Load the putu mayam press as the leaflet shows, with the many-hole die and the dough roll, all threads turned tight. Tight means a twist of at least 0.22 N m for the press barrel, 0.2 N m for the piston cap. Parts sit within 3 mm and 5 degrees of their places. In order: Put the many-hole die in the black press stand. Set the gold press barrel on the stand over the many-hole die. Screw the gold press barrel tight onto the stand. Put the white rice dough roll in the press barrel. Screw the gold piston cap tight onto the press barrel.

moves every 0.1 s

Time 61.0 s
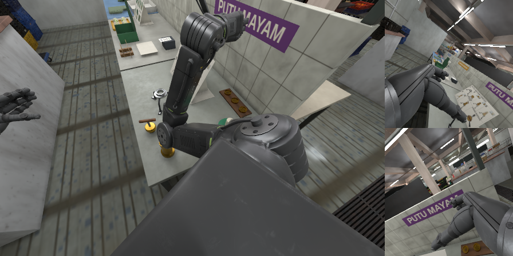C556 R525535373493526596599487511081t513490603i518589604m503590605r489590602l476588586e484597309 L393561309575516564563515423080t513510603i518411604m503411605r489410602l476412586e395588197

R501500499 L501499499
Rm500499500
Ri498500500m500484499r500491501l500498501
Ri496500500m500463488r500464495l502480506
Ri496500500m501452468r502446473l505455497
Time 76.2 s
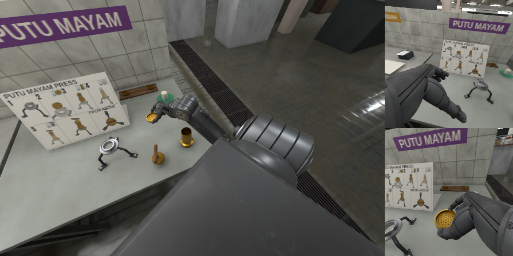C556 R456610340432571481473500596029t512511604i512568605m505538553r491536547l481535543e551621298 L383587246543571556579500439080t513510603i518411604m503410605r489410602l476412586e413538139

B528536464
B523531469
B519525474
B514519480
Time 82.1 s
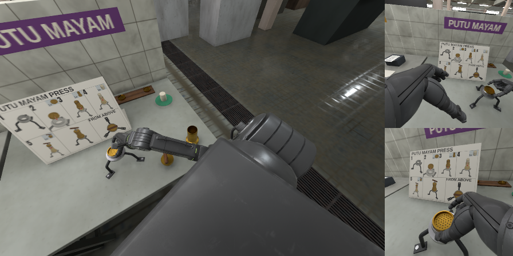C556 R418627309439571466450499587041t513503605i513576605m505536562r491534555l482533549e527623298 L383587246543571556580500439080t513510603i518411604m503410605r489410602l476412586e409538140

R541485514510484495500l500500501
R548489515512481494500l501500501
R551491516513480494500
R552492516513479493500
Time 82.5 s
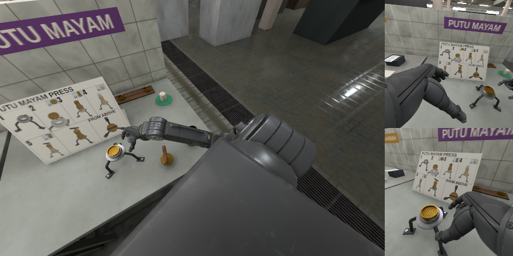C556 R431624314450579465435492576040t513503605i513575605m505536562r491534555l482533550e539618309 L383587246543571556579500439080t513510603i518411604m503410605r489410602l476412586e409538140

R552493516513479493500
R553494516513479493500
R553494516513479493500e552450538
R553494516513479493500
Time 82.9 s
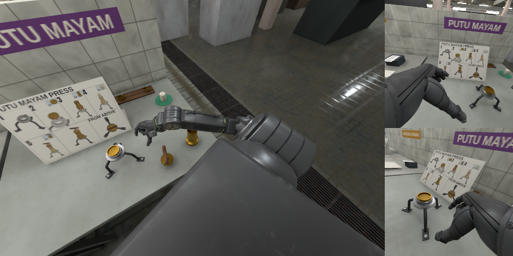C556 R448622319463587467420488558040t513503605i513575605m505536562r491534555l482533550e554606321 L383587246543571556579500439080t513510603i518411604m503410605r489410602l476412586e409538140

R553494516513479493500
R553494516513479493500
R553495516514479493500
R553495516514479493500
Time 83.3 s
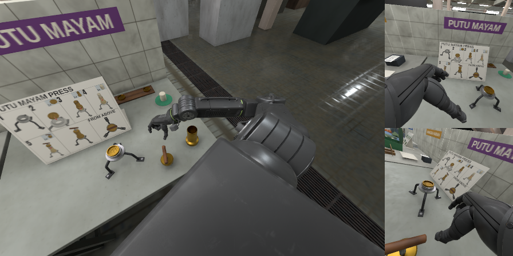C556 R464621324477594474408487537040t513503605i513575605m505536562r491534555l482533550e569587329 L383587246543571556579500439080t513510603i518411604m503410605r489410602l476412586e409538140

R553496515514479492500
R553496515513479492500
R552496515513479492500
R551497515512480493500
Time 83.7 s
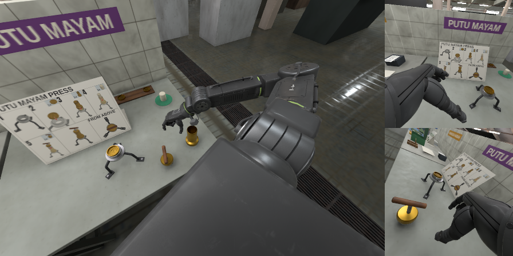C556 R480620329489598484401491514040t513503605i513575605m505536562r491534555l482533550e578561333 L382587246543571556579500439080t513510603i518411604m503410605r489410602l476412586e409538139

R548497514512481494500
R544498513511483494500
R540498512511485495500
R535500510509487495500
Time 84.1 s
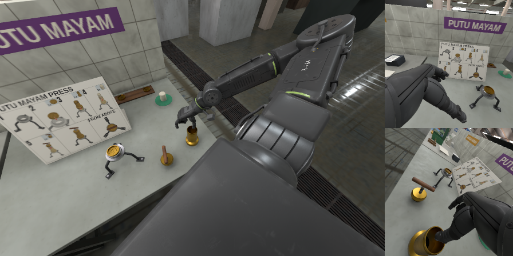C556 R494620333497600494400496495040t513503605i513575605m505536562r491534555l482533550e578536332 L382587246543571556580500439080t513510603i518411604m503410605r489410602l476412586e409538140

R529501509508489496500
R520501506
hold
hold
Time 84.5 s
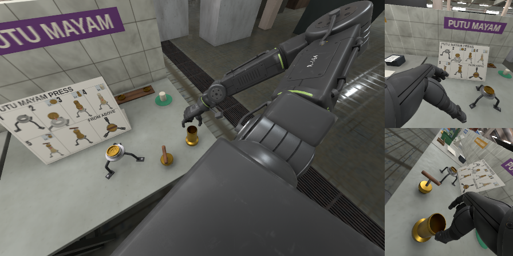C556 R499620335500600500401500487040t513503605i513575605m505536562r491534555l482533550e579530330 L382587246543571556580500439080t513510603i518411604m503410605r489410602l476412586e409538140

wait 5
R501500499
hold
hold
Rt500499500i500501500m500500501
Rt500497500i502504500m499501510
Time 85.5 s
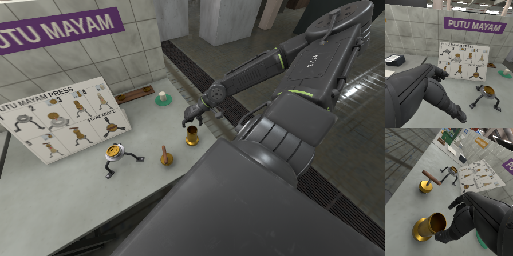C556 R500620335500600500401500487041t513503605i513576605m505536563r491534555l482533550e579530330 L382587246543571556580500439080t513510603i518411604m503410605r489410602l476412586e409538140

Rt500492500i504508500m499511529
Rt500488499i505509500m499537540
Rt500489499i505510499m501549533
Ri504506499m501539516
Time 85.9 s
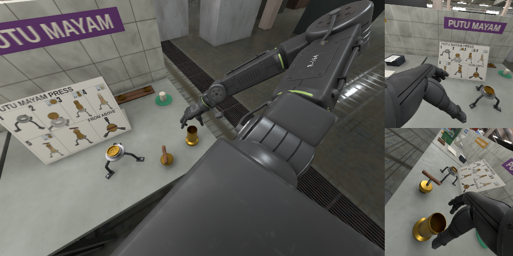C556 R500620335500600500401500487078t513491604i518588605m505574606r491534555l482533550e579530330 L382587246543571556580500439080t513510603i518411604m503410605r489410602l476412586e409538140

Rm501522502
Rm500510499
Rm500506499
R501505499
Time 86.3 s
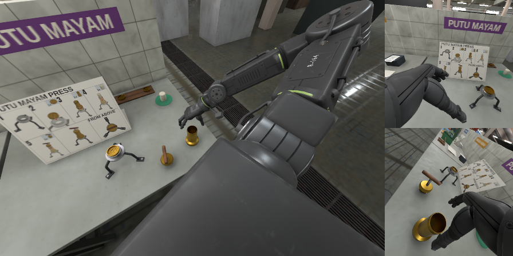C556 R500620335500600500401500487081t513490603i520589604m505589605r491534555l482533550e579530330 L382587246543571556580500439080t513510603i518411604m503410605r489410602l476412586e409538140

R501515498
R501523498500499500500
R501528498
R501527499
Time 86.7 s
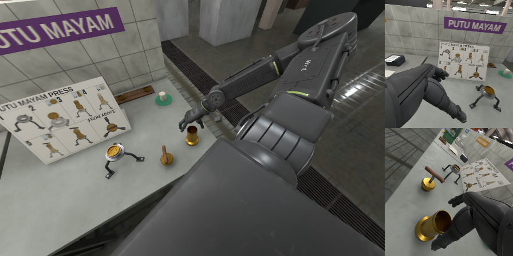C556 R500627335500600500401500486081t513490603i520589604m505590605r491534555l482533550e579535332 L382587246543571556580500439080t513510603i518411604m503410605r489410602l476412586e409538140

R501524500
R501518500
hold
R501505499
